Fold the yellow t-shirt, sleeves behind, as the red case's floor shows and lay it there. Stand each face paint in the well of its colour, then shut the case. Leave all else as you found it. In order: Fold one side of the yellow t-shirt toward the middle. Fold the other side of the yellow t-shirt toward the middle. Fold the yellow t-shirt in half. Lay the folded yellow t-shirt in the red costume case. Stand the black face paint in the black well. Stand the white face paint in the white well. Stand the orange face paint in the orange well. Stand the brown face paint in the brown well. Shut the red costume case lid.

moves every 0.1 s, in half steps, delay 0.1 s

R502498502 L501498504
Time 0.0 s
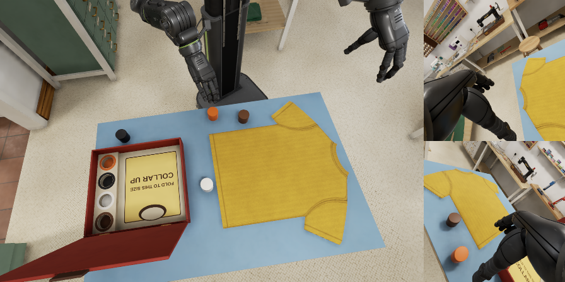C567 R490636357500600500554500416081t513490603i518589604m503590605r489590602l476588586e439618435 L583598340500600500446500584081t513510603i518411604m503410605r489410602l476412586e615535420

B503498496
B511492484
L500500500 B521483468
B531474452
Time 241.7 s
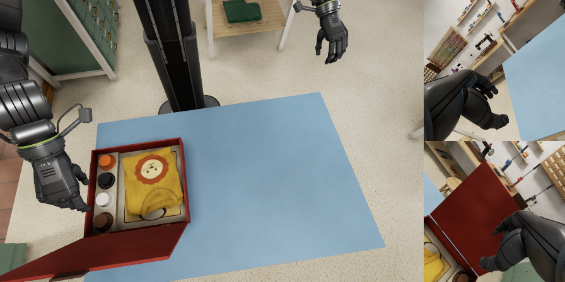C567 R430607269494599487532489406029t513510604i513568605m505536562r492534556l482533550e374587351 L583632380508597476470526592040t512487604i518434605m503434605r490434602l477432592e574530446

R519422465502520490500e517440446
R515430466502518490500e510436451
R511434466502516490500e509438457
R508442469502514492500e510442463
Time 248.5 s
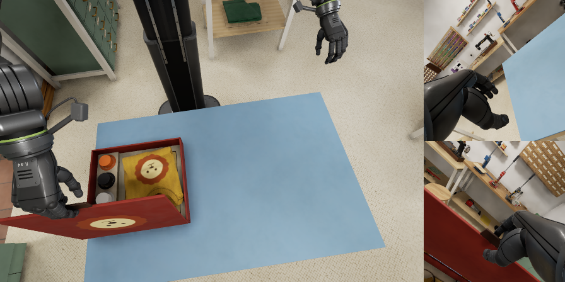C567 R435595265502599483512483402010t513523604i513556606m505536562r492534556l482533550e372573341 L583632380508597476470526592040t512487604i518434605m503434605r490434602l477432592e574530446

R491508545496500499500e474508519
R493512543
R491512543496500499500
R493514543
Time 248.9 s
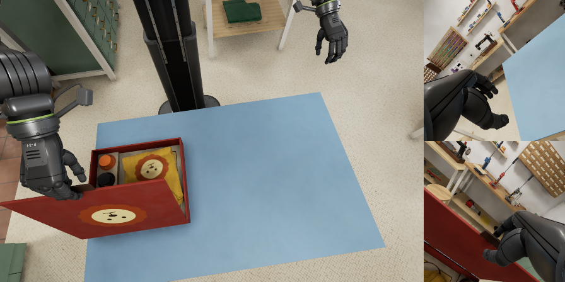C567 R434597272503598481513481403010t513523604i513556606m505536562r492534556l482533550e367575345 L583632380508597476470526592040t512487604i518434605m503434605r490434602l477432592e574530446

R491514543496500499500
R493514543496500499500
R491514541496500499500
R494510529
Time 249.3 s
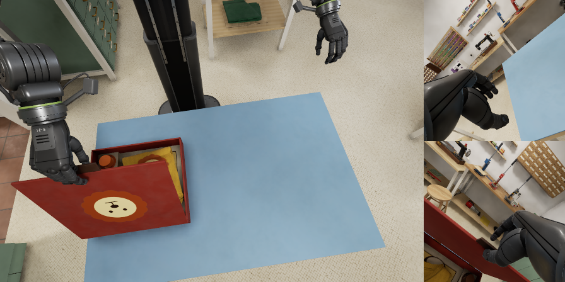C567 R433599279503598479513479403010t513523604i513556606m505536562r492534556l482533550e363577349 L583632380508597476470526592040t512487604i518434605m503434605r490434602l477432592e574530446

hold
R497502505
hold
hold
R496500507t500497501i500502500
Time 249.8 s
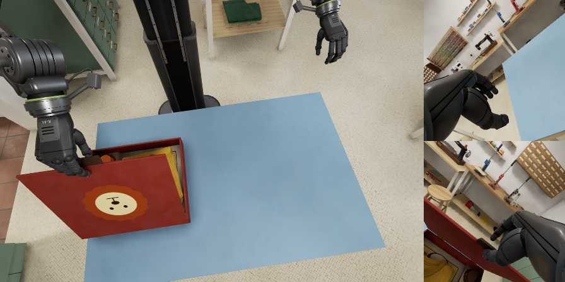C567 R432601283503598478513478403010t513523604i513556606m505536562r492534556l482533550e362579351 L583632380508597476470526592040t512487604i518434605m503434605r490434602l477432592e574530446

R497504514498500500500t500492501i500508500
R496508522t500492500
R494512527496500499500
R493516533496500499500
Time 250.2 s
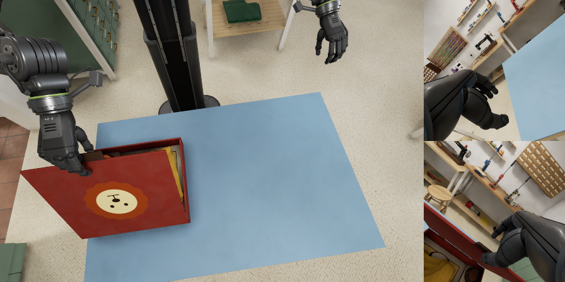C567 R432602285503597478513477403021t513516605i513562606m505536562r492534556l482533550e361579352 L583632380508597476470526592040t512487604i518434605m503434605r490434602l477432592e574530446

R494520540494500499500
R492522539
R492524539494500499500
R492524539e483506523
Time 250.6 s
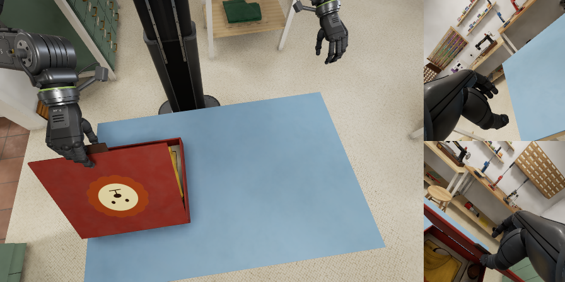C567 R431605291504597475513474404023t513515604i513564606m505536562r492534556l482533550e358581356 L583632380508597476470526592040t512487604i518434605m503434605r490434602l477432592e574530446

R494526540496500499500e483506523
R494526538496500499500
R495526536494500499500
R493528535494500501500
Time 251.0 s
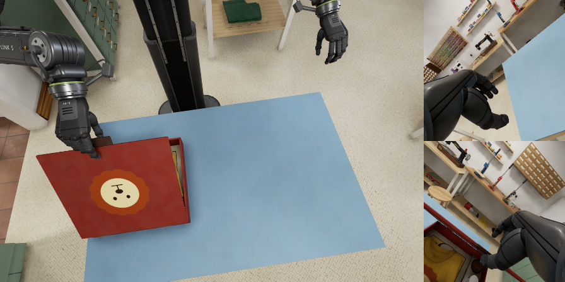C567 R430610297504596472512472405023t513515604i513564606m505536562r492534556l482533550e355583360 L583632380508597476470526592040t512487604i518434605m503434605r490434602l477432592e574530446

R493528535494500501500
R493530535494500499500
R493530533494500499500
R493532533t500501500
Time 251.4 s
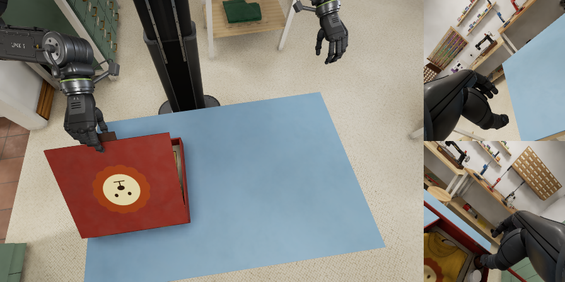C567 R430615303504595468512468406023t513515604i513564606m505536562r492534556l482533550e353585365 L583632380508597476470526592040t512487604i518434605m503434605r490434602l477432592e574530446

R493532533496500499500
R494532531494500499500
R495534532494500499500
R496534530494500499500
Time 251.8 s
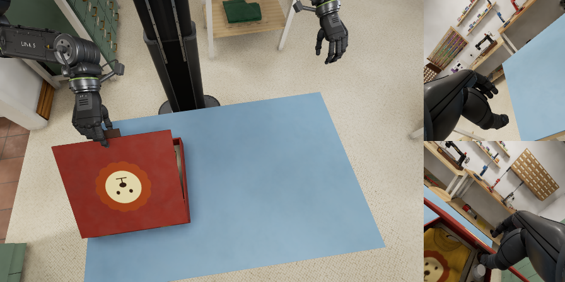C567 R429620308505594465512465407022t513515604i513564606m505536562r492534556l482533550e352587370 L583632380508597476470526592040t512487604i518434605m503434605r490434602l477432592e574530446

R494536527494500499500
R495536525494500499500
R495538525494500499500e496508522
R495538525494500499500e498508520
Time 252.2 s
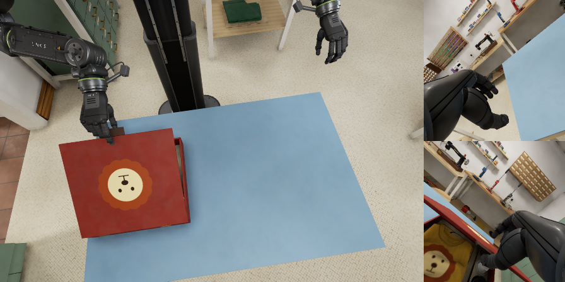C567 R428627312505592462512462408022t513515604i513564606m505536562r492534556l482533550e351589375 L583632381508597476470526592040t512487604i518434605m503434605r490434602l477432592e574530446

R495538525494500501500e498508520
R495538524494500501500
R496538522494500499500t499501501
R496540522494500499500
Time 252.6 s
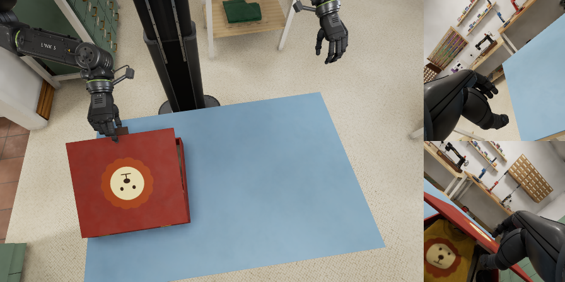C567 R428633316505591459512458410023t513515604i513564606m505536562r492534556l482533550e351591379 L583632381508597476470526592040t512487604i518434605m503434605r490434602l477432592e574530446

R496540520494500499500t499501500
R496542520494500499500
R496542518492500498500
R497542516492500498500
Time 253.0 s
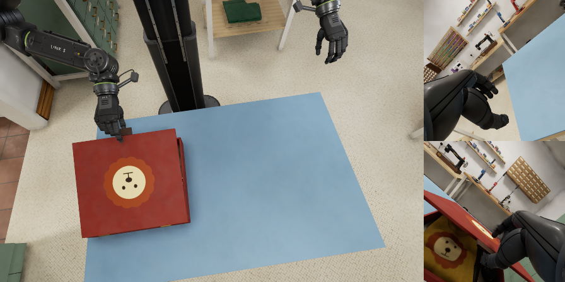C567 R428640319506589456511455411022t512515605i513564606m505536562r492534556l482533550e351593383 L583632381508597476470526592040t512487604i518434605m503434605r490434602l477432592e574530446

R495540515492500498500t500501500
R495538513494500499500
R496536511494500499500t501501500
R498530510e507508504
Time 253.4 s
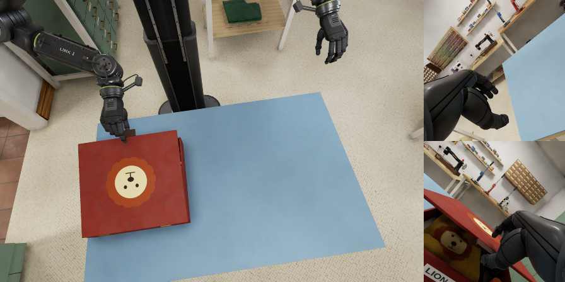C567 R427647321507587452511451413022t512515605i513564606m505536562r492534556l482533550e353595386 L583632381508597476470526592040t512487604i518434605m503434605r490434602l477432592e574530446

R498524508496500499500
hold
R498506502t500501499
hold
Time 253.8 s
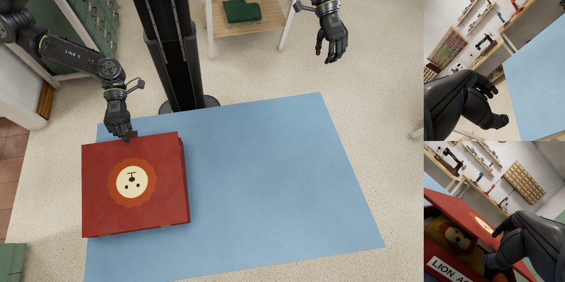C567 R427651322507586450511449415022t513515605i513564606m505536562r492534556l482533550e354597387 L583632381508597476470526592040t512487604i518434605m503434605r490434602l477432592e574530446

hold
hold
hold
Rt500500501
R498500500
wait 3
R498502498t501497499i500504499
R499504496496500499500t501496499
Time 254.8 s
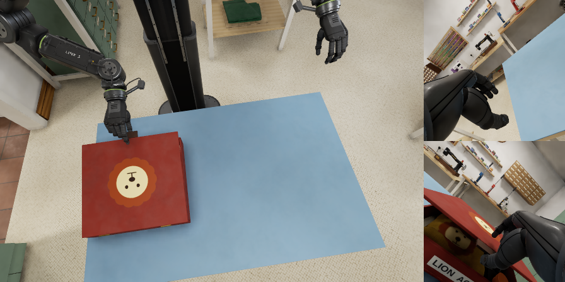C567 R427651322507586450511449415023t512514605i513564606m505536562r492534556l482533550e354597387 L583632381508597476470526592040t512487604i518434605m503434605r490434602l477432592e574530446

R499506496494500499500t500496499
R498508498
R498510500496500499500
R500512500
